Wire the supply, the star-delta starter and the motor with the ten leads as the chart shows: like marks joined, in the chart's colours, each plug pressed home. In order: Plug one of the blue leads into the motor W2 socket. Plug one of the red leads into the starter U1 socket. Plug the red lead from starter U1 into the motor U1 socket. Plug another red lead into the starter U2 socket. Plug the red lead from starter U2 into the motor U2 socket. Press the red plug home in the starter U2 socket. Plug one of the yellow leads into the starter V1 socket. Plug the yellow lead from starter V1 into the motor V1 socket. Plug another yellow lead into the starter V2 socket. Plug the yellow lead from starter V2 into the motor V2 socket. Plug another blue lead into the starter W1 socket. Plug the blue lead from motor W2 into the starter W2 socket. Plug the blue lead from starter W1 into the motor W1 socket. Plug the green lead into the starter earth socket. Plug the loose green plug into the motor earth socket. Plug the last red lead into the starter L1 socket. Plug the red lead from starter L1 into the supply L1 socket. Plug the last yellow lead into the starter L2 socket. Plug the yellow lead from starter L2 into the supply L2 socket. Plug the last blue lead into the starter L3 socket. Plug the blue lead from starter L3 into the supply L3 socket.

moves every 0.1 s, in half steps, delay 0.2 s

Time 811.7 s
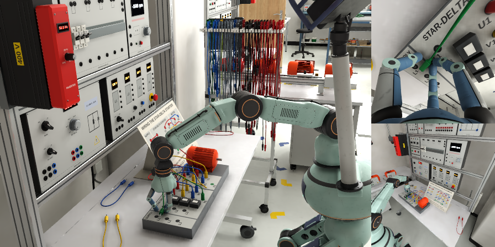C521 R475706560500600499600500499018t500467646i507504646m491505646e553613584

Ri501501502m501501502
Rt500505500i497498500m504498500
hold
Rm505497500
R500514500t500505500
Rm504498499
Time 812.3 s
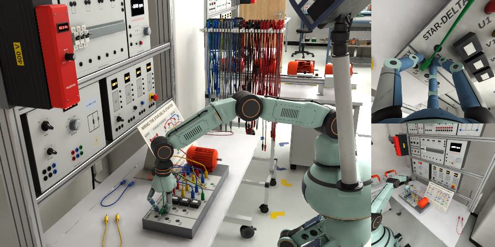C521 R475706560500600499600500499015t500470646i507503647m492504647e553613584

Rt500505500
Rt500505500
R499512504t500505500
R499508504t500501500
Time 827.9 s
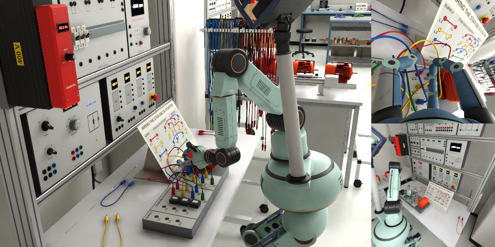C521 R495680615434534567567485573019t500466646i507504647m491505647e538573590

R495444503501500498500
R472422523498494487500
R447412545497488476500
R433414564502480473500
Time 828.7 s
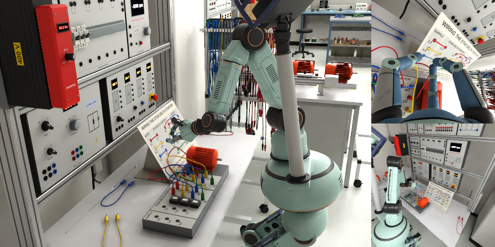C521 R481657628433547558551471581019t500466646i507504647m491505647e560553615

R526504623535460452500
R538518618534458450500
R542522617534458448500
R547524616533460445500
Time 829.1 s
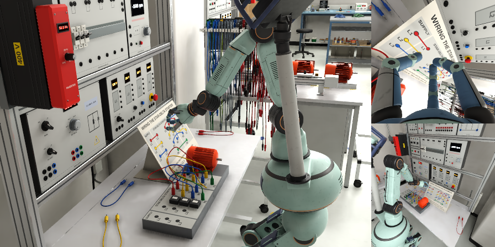C521 R480652653434555551513442580019t500466646i507504647m491505647e573548625

R545524616529460446500
R544524618527458445500
R546524620523456444500
R542524617519454449500
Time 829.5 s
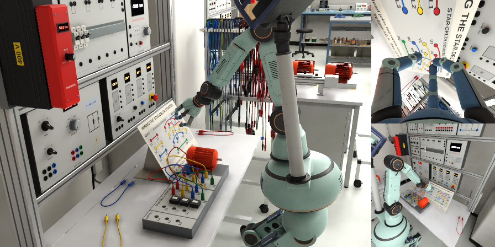C521 R489658678443568546464429560019t500466646i507504647m491505647e576548628

R541526614516452455500
R542528604511452462500
R540526596507452469500
R537526594507448471500
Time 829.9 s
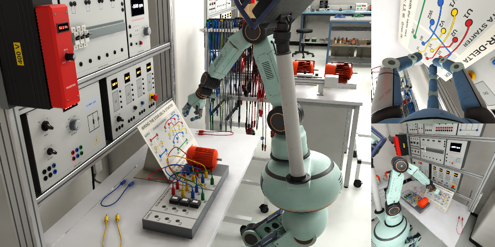C521 R499663707457582538419447524019t500466646i507504647m491505647e569552640

R534532598507442469500
R530538596507436469500
R525544591507434471500
R521548583504434472500
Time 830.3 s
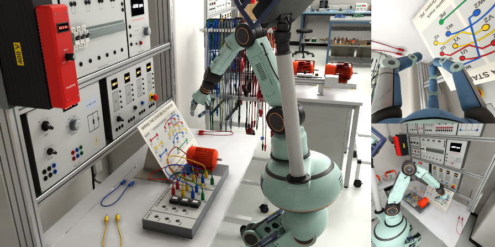C521 R507670727463590525407466484019t500466646i507504647m491505647e564560657

R517550576504434472500
R514554573504434472500
R510558570504434474500
R509560567501434475500
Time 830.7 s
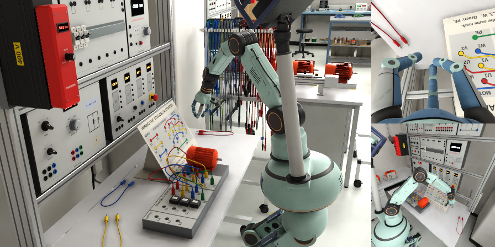C521 R511679743473595512419484443019t500466646i507504647m491505647e560571671

R509562567501432475500
R509564567501430477500
R507566567500430479500
R506562556501444484500
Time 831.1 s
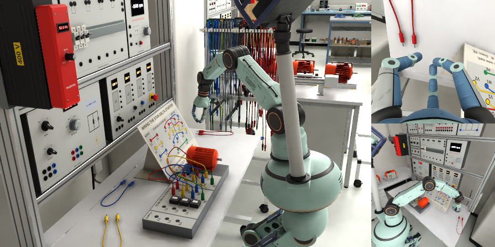C521 R514694760490599502463498407019t500466646i507504647m491505647e554598691

R502550534502466492500
R500528515502484499500
R500512506
hold
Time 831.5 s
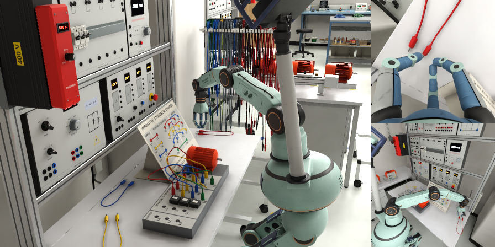C521 R515706770500600499497499400019t500466646i507504647m491505647e553616698

R499500502500500500500
hold
hold
R508520500500498500500
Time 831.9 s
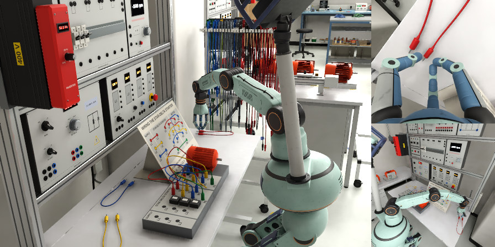C521 R515707771500600500499500400019t500466646i507504647m491505647e553617698

R517540499
R515546500500498500500
R506540502
R500530500
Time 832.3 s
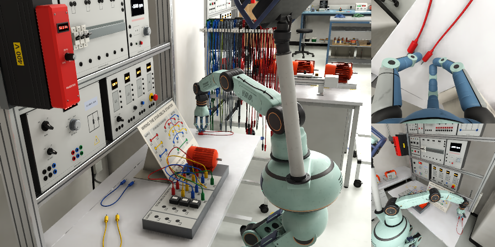C521 R517711771500600499500499400019t500466646i507504647m491505647e554618698

R498522499
R500510500
hold
Ri501501501
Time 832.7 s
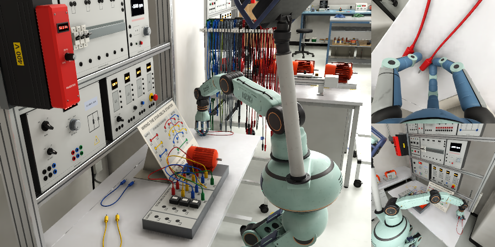C521 R518718771500600500500500400018t500466646i507504646m492505646e553622699

Rt500501500m499500501
Rt500504500i497498500m504498500
hold
Rt500504500
R502512501t500504500m504498500
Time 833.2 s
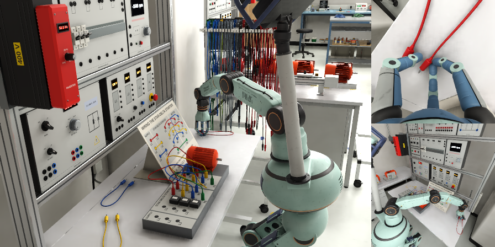C521 R518718771500600500500500400015t500469646i506503647m493504647e553622699

Rt500504501
Rt500504501
Rt500505500
R502510501t500506499
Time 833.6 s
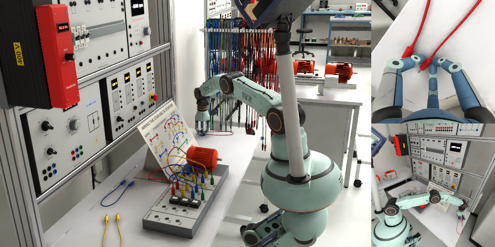C521 R517718771500600500500500400011t500473647i506502647m494504647e553622699

R502506501t500504499
R502504501t500504498i493497496m507496496
R502500501t500508497i488494493m512493492
R502492501t500511495i484492489m516491489
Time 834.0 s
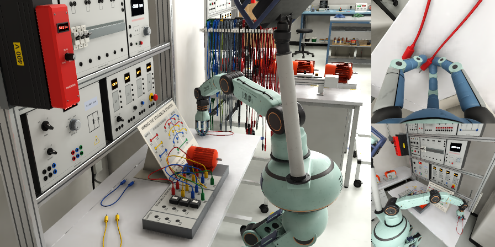C521 R517717771500600500500500400009t500477647i507503647m494504648e553622699

R502484501
R501476498t500507497i489495493m511494493
R500470500i489495494
R499466502
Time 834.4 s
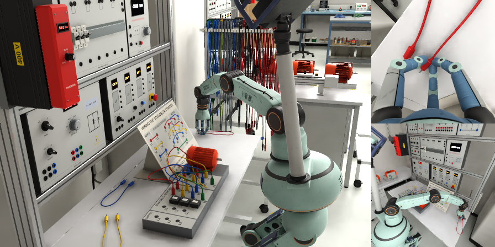C521 R518715771500600500500500400007t500479646i506502647m495503647e554620699

R500470500
R501482498
hold
hold
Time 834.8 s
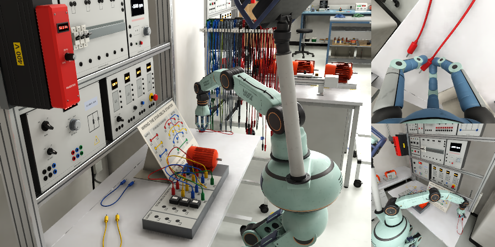C521 R518709771500600500500500400007t500478646i506502647m494503647e554616698

hold
R498462506500508500500t500510496i484492490m516491490
R499420510500516500500t500512495i482491488m517490488
R496384513500520500500
R489360516502522501500m518490488
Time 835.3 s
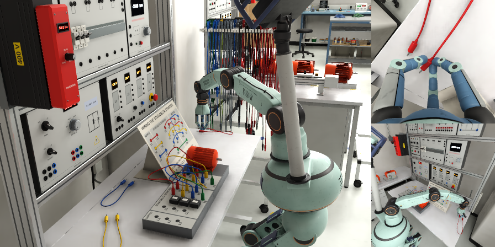C521 R518703771500600500496500400007t500478646i506502647m495503647e555612697

R485350516505524504500t500514494i480490486m520489486
R483346516511526505500t500515493i478489484m522488484
R485342516520528510500t500517492i476488482m524487482
R487340515526528516500
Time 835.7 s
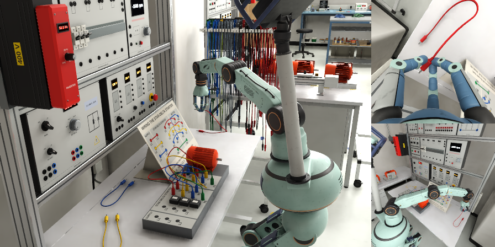C521 R515672775498600504479503402006t500479646i505501647m495503647e556605695

R494342513532528520500t500512495i483492488m518490488
R501340511533530522500m517490488
R507342506532530524500
R510346503529530528500
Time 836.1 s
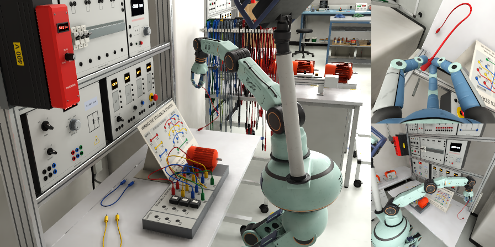C521 R513637779488596526457518412006t500479646i505501647m495503647e560583684

R509342492525530528500
R508344479517530528500
R508346467507530527500
R507352454497528524500i482491488m519490487
